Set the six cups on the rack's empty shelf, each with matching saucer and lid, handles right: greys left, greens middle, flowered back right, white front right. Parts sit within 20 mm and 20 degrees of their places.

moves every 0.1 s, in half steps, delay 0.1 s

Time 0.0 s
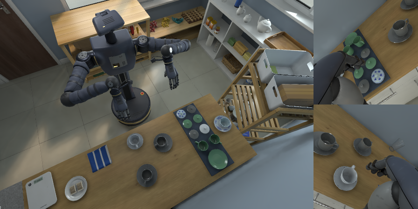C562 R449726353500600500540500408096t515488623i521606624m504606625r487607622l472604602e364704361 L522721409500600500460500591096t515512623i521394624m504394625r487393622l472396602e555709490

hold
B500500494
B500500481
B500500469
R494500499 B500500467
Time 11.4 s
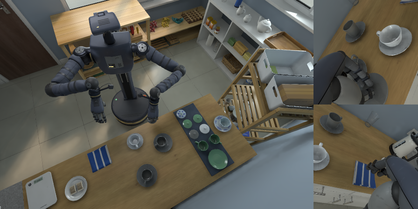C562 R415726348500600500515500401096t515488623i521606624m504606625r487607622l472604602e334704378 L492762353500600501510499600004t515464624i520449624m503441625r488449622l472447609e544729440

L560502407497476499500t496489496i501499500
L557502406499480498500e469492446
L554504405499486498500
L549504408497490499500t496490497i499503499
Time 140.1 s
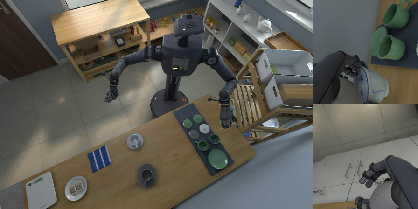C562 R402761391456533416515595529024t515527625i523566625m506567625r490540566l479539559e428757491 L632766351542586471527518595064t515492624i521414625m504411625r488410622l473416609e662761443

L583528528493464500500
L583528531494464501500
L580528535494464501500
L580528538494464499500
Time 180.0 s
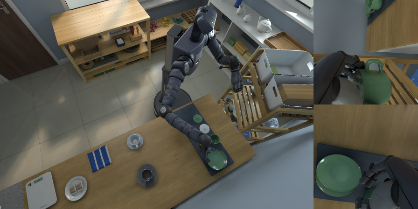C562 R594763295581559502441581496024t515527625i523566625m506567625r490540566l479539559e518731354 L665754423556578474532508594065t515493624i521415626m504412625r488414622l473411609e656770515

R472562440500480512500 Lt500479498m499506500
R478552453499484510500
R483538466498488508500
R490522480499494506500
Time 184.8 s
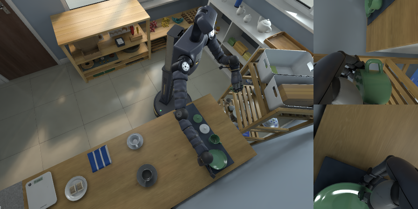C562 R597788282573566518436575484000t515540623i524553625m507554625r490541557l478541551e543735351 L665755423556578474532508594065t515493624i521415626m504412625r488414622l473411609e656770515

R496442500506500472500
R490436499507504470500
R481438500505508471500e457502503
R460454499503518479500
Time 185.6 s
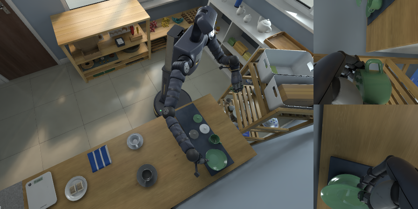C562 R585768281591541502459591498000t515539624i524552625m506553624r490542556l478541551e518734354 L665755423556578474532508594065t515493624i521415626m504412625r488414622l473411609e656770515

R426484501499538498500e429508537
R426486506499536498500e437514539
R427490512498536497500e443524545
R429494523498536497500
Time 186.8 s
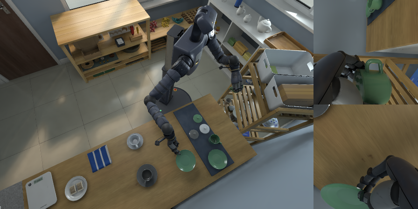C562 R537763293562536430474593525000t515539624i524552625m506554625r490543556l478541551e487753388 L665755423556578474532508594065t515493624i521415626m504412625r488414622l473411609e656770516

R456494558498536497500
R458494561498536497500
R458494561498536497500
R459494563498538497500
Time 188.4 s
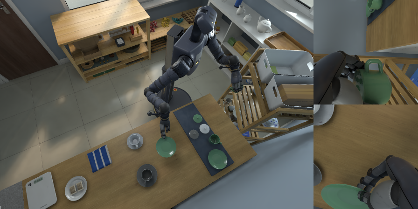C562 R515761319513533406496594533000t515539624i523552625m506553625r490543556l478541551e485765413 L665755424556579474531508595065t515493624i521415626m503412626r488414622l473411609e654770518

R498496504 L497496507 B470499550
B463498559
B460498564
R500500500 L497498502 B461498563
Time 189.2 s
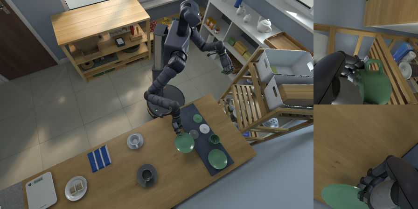C562 R544761325542533415486595529000t515539624i523552625m506553625r490543556l478541551e486765405 L653754472562578493501508600065t515493624i521415626m503412626r488414622l473411609e616770557

R499500498 L502500496 B501500508
B510500518
B517500536
R507498503 L505500504 B523501552
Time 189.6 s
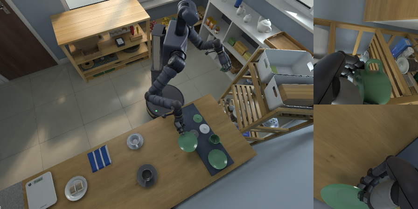C562 R550761326546533417485595529000t515539624i523552625m506554625r490543556l478541551e489765404 L653754477562578496496508600065t515493624i521415626m503412626r488414622l473411609e612770561

B528501562
R505498504 Lt498479498 B530501565
Ri497489495m499493497 L501500502 B529501563
B526501558
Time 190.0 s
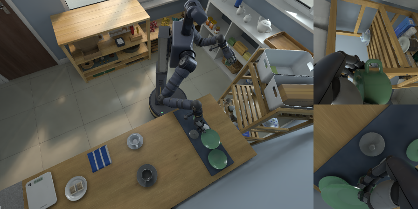C562 R598761333561533428479595525000t515539624i523552625m506554625r490543556l478541551e526765396 L668755501561578508476508597065t515493624i521415626m503412626r488414622l473411609e611770576

B521501546
B514500531
R493498500 L494496499 B506500513
R491498496 L494496494
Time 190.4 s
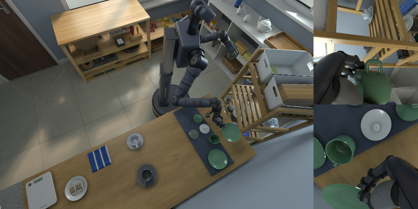C562 R627761342569533436476594522000t515539624i522552625m505554625r490543556l478541551e543765395 L675755518560579516464508593065t515493624i521415626m503412626r488414622l473411609e609770583

hold
hold
hold
hold
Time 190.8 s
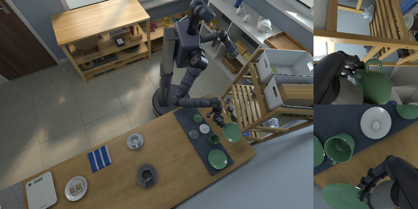C562 R625761341570533436476595522000t515539624i522552625m505554625r490543556l478541551e542765395 L674754517560578516465508593065t515493624i521415626m503412626r488414622l473411609e609770582

hold
hold
hold
hold
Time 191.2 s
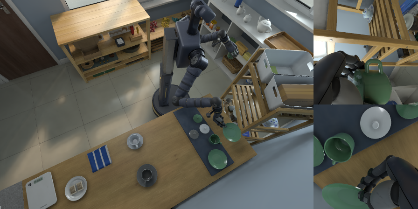C562 R625761341569533436476595523000t515539624i522552625m505554625r490543556l478541551e542765395 L675755517560578516465508593065t515493624i521415626m503412626r488414622l473411609e609770582

R507508507499492498500
R515516517499482498500
R524524532499472498500
R536532546498466497500t503521491i498488494
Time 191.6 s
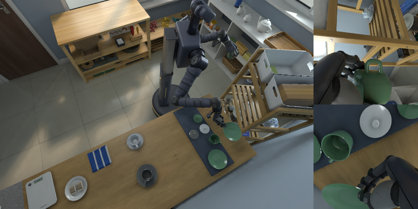C562 R628764343575532442475595520000t515539624i522552625m505554625r490543556l478541551e541766397 L675755517560578516465508593065t515493624i521415626m503412626r488414622l473411609e609770582

R542534552500462496500
R543532554500462496500
R541532555500462496500
R541532555500462496500
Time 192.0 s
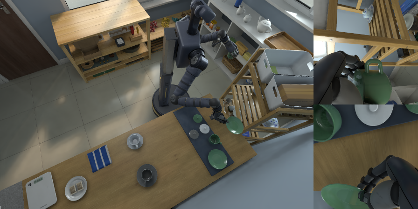C562 R638771356589530466473595512000t514539624i522552625m505554625r490543556l478541551e540768400 L675755517560578516465508593065t515493624i521415626m503412626r488414622l473411609e609770582

R542532552498462497500
R543532551498462497500
R544534553500460496500
R544534553500460496500
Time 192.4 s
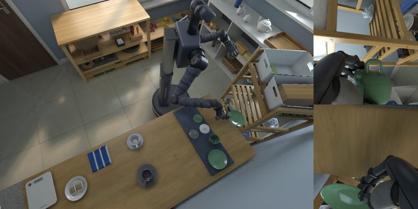C562 R648779369596527493473596503000t514539624i522552625m505554625r490543556l478541551e541768400 L675755517560578516465508593065t515493624i521415626m503412626r488414622l473411609e609770582

R544532553500462496500
R543530551500464496500
R534524540498470497500
R522518528499478498500
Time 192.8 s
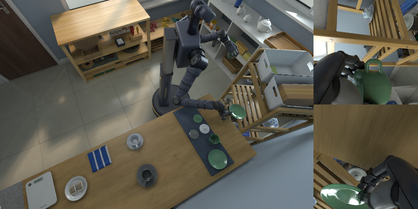C562 R657785380595525518476597496000t514539624i522552625m505554625r490543556l478541551e544769398 L675755517560578516465508593065t515493624i521415626m503412626r488414622l473411609e609770582

R511508517
R503500505
hold
hold
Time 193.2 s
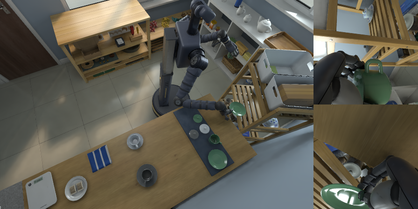C562 R660788384593524527477597493000t514539624i522552625m505554625r490543556l478541551e547769396 L675755517560578516465508593065t515493624i521415626m503412626r488414622l473411609e609770582

R521500503
R547500511
R573498516502500499500e569512483
R592500519e587514481
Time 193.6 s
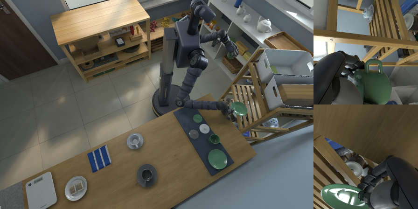C562 R665788385593524527477597493000t514539624i522552625m505554625r490543556l478541551e551769394 L675754517560578516465508593065t515493624i521415626m503412626r488414622l473411609e609770582

R594512519e589510485
R589524518500500500500e582508496
R583534517e579510505
R579540517e575512510
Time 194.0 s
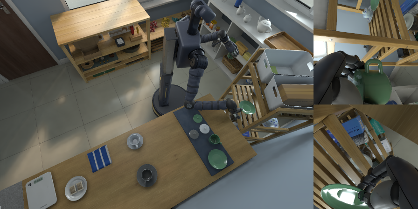C562 R686791389593524527477597494000t514539624i522552625m505554625r490543556l478541551e570772392 L675755517560578516465508593065t515493624i521415626m503412626r488414622l473411609e609770582

R579538517e573510516
R581530516e577504518
R581516516e580500519 Lt500479498m501506499
R581506516e581496520
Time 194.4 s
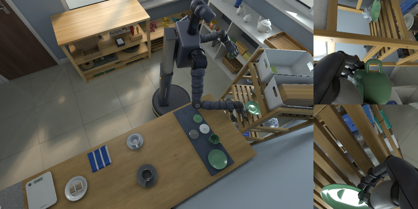C562 R704799393593524527477597494000t514539624i522552625m505554625r490543556l478541551e587774394 L675754517560578516465508593065t515493624i521415626m503412626r488414622l473411609e609770582

R582500515e583490524
R583500517e584484526
R582500518e582480527
R579498517e579478529
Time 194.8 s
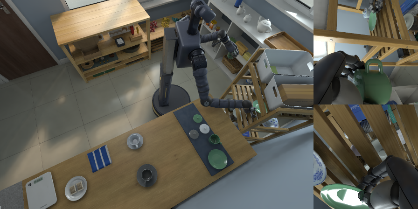C562 R725800397593524527477597494000t514539624i522552625m505554625r490543556l478541551e610770401 L675755517560578516465508593065t515493624i521415626m504412625r488414622l473411609e609770582

R562498513e566478527
R543498509
R522498505
hold
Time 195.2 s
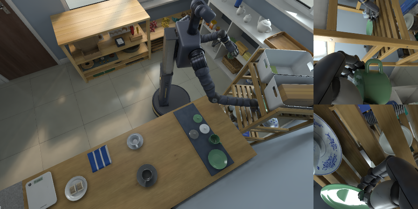C562 R737800399593524527477597494000t514539624i522552625m505554625r490543556l478541551e620766405 L675755517560578516465508593065t515493624i521415626m504412625r488414622l473411609e609770582

hold
hold
hold
R500500500499500506500
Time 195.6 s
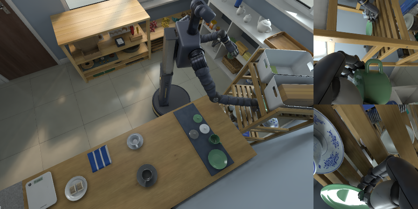C562 R738800399593524527477597494000t514539624i522552625m505554625r490543556l478541551e621766406 L675755517560578516465508593065t515493624i521415626m504412625r488414622l473411609e609770582

R501502502495500515500
R500502504491500524500
R500506504491500531500
R502506503491500534500
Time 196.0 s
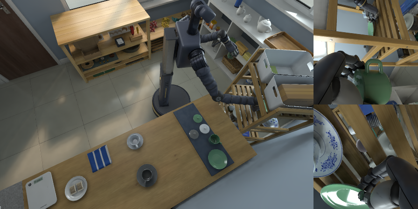C562 R738802400587541525460591488000t514539624i522552625m505554625r490543556l478541551e628761406 L675755517560578516465508593065t515493624i521415626m504412625r488414622l473411609e609770582

R501504506491500534500
R500504504491500527500t502521491m500493497
R501504502493500519500e533464508
R500502500497500511500
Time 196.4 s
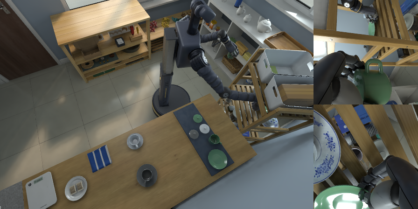C562 R738804401577560522442580483000t514540623i523552625m506554626r490543556l478541551e638752409 L675755517560578516465508593065t515493624i521415626m504412625r488414622l473411609e609770582

hold
hold
R498498501t503519492m500492496
hold
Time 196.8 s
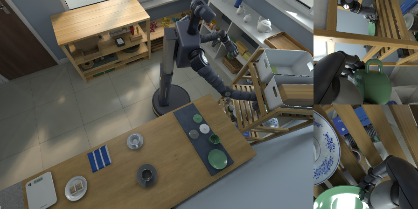C562 R738804400576561522441579483000t514540623i523552625m506554626r490543556l478541551e639750409 L675755517560578516465508593065t515493624i521415626m504412625r488414622l473411609e609770582

Rt502514495i499490496m500494497 L499498503
Rt500505498i500497499m500498499 L501498521500494500500
Rt500499500i499501500m499501500 L506498543500488500500
Rt500498500i499502500m499502500 L508498570500484500500
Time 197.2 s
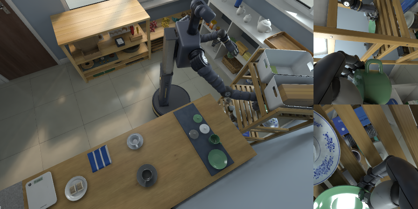C562 R738804400576561522441579483000t514539624i523553625m506555626r490543556l478541551e639750409 L675755521559578519460508591065t515493624i521415626m504412625r488414622l473411609e608770585

Rt500497500i500503500m499503500 L511496590500478500500
Rt500496500i500504500m500504500 L511496597500476500500
Rt500490501i500512500m500510500r500499504l500500503 L511498597500476500500
Ri500512499r500499503l500499503 L509498598500476500500e466496540
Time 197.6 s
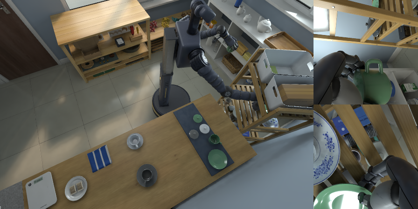C562 R738804400576561522441579483012t514534624i523560625m506561626r490542556l478541552e639750409 L678754543555579528445509583065t515493624i521415626m504412625r488414622l473411609e601768595

Rt501494500m501505499r500498507l501498506 L506496597500474500500
R492500498i501502500m501501499r500499504 L506496597502474499500
R485500495t501499500i501499501l500500503 L504498594502476499500
R480500494501500497500r500500502l500500502 L502496576500482500500
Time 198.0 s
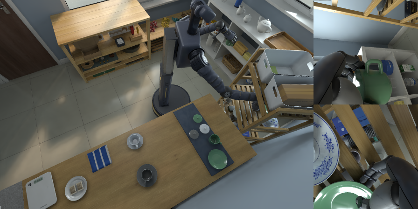C562 R737804400576561522441579483023t515528624i524568625m506565625r490541562l479539557e638751409 L679754562550578537432509573065t515493624i521415626m504412625r488414622l473411609e595767602

R474500492504500491500m500502500r500500502l500500502 L500496554500488500500
R474500492506500480500r500500502 L500498526500492500500
R479498492508500471500m500503501r500500502
R476496496511498468500 L499498498502500499500
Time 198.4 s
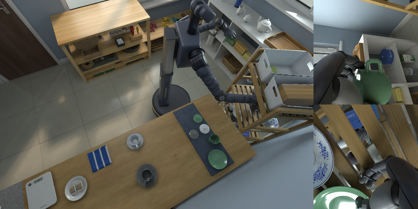C562 R732803399582552524450585485023t515528624i524567626m506565624r490541565l478539559e629757403 L679754573546579541426509567065t515493624i521415626m504412625r488414622l473411609e591765607

R470496497511500468500m500503501
R444496501507500477500m500503501e411542475 L499498498
R416500505504500488500e400536472
R400498506e395524467 L499498498
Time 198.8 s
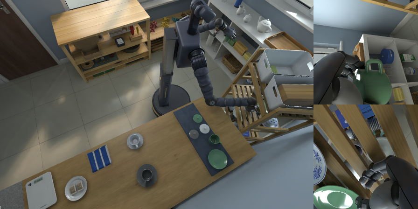C562 R720801399591533526468594491024t515528624i524567626m506566625r490541566l478539559e606768395 L679754572547578541426509567065t515493624i521415626m504412625r488414622l473411609e591765607

R394492507e395514467
R395478509m500501500e398504469
R401460507m500499500e406494474
R416440505
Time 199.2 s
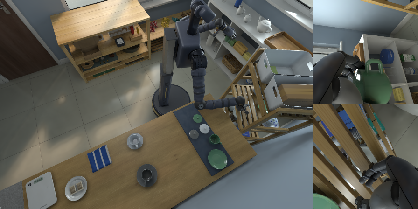C562 R700797400591533526468594491025t515528624i524567626m506568626r490541566l478539559e589770390 L679754572547578541426509567065t515493624i521415626m504412625r488414622l473411609e591766606

R433426499m500498500
R451414490
R463406483
R454412472e476478480
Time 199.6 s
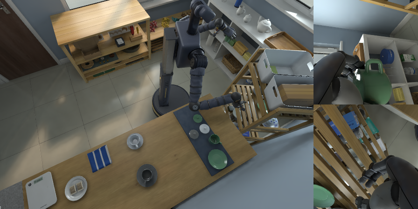C562 R685778399591533526468594491024t515528624i524567626m506566626r490541566l478539559e576763382 L679754572547578541426509567065t515493624i521415626m504412625r488414622l473411609e591765606

R438424461e460486489
R428432455e452490495
R424432453
R424434453
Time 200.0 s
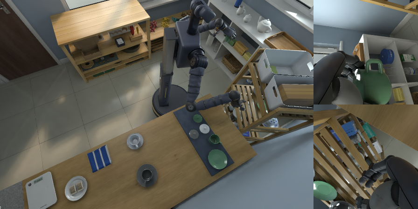C562 R672764391591533527468594491024t515528624i524567626m506566626r490541566l478539559e569761381 L679754572547578541426509567065t515493624i521415626m504412625r488414622l473411609e591766606

R430436456
R445446464
R461458475e484488493
R480476487e488488491
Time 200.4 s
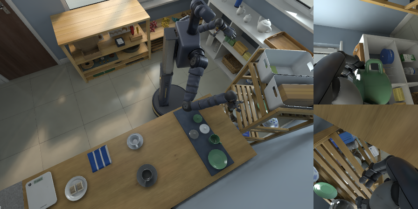C562 R658750382591533527468594491024t515528624i524567626m506566626r490541566l478539559e561758380 L679754572547578541426509567065t515493624i521415626m504412625r488414622l473411609e591766606

Re495494496
hold
hold
hold
hold
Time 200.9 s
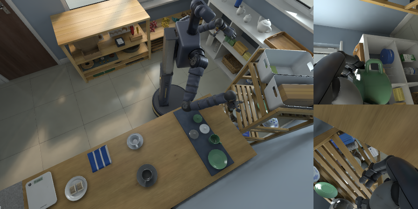C562 R657749381591533527468594491024t515528624i524567626m506566626r490541566l478539559e560758379 L679754572547578541426509567065t515493624i521415626m504412625r488414622l473411609e591766606

B499500497
B495500489
B490500476
L496496498 B485500464
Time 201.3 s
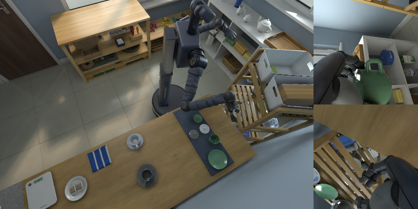C562 R654749379591533525468594492024t515528624i524567626m506566626r490541566l478539559e558758379 L680754570547578540428509569065t515493624i521415626m504412625r488414622l473411609e591766606

R492498495 B481501453
L497496495 B477501443
B473502436
B471502430
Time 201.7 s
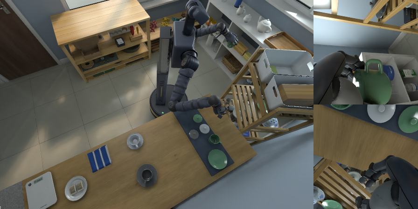C562 R620749362594533508467594498024t515528624i524567626m506566626r490541566l478539559e525758380 L680754545554578531441509580065t515493624i521415626m504412625r488414622l473411609e600766596

R496498500 B469502427
B468502425
R498500501 L500498500 B468502424
B469502426
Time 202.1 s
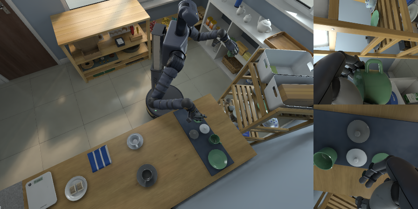C562 R579749351594533489468595504024t515528624i524567626m506566626r490541566l478539559e495758386 L674754518559578520458509590065t515493624i521415626m504412625r488414622l473411609e605766586

B471502430
B474502436
B477502445
L501500502 B480501455
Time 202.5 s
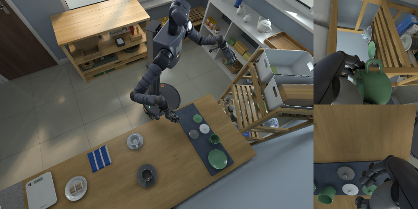C562 R535749348590533470469595511024t515528624i524567626m506566626r490541566l478539559e459758400 L663754491562578507478509597065t515493624i521415626m504412625r488414622l473411609e611766571

R504500502 L502500503 B484501466
B490501476
R504500500 L501500502 B495501488
R506500499 L503502501 B500501494
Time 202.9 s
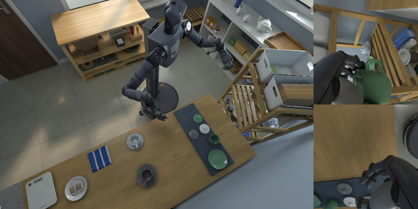C562 R515749350586532461471595514024t515528624i524567626m506566626r490541566l478539559e441758412 L656753480562578501488509599065t515493624i521415626m504412625r488414622l473411609e612766564

B505501489
B510501476
R499500498 B515500462
R498502497 B519500450
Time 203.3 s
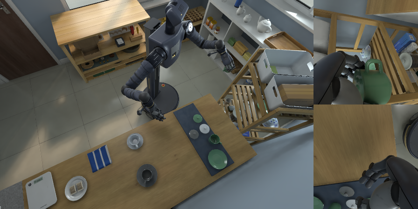C562 R509748348583533456471595515024t515528624i524567626m506566626r490541566l478539559e438758414 L658754469562578497494509599065t515493624i521415626m504412625r488414622l473411609e618766555

R498502497 L499498494 B522499441
B525499434
B528499428
R497500499 B529498424
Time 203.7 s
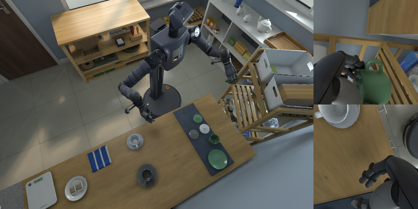C562 R490749345575533443474595520024t515528624i524567626m506566626r490541566l478539559e432758420 L657754440561578487510509599065t515493624i521415626m504412625r488414622l473411609e630766535

B530498420
B530498422
L497498499 B529498425
B527498428
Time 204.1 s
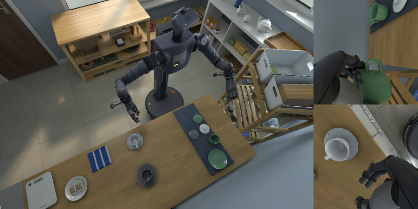C562 R461749345558533426480594526024t515528624i524567626m506566626r490541566l478539559e424758435 L647754394555578472535509593065t515493624i521415626m504412625r488414622l473411609e646766490

B524498435
R499500503 B521498444
B518499455
R501500502 L500498504 B514499466
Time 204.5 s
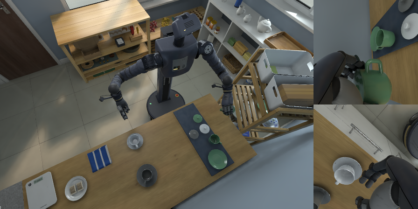C562 R443749351545533417485594529024t515528624i524567626m506566626r490541566l478539559e421758444 L634754369550578463550509586065t515493624i521415626m504412625r488414622l473411609e648766466

R503498501 L503498505m499506499 B509499478
R503498501498500501500 B504499490
hold
R501498502
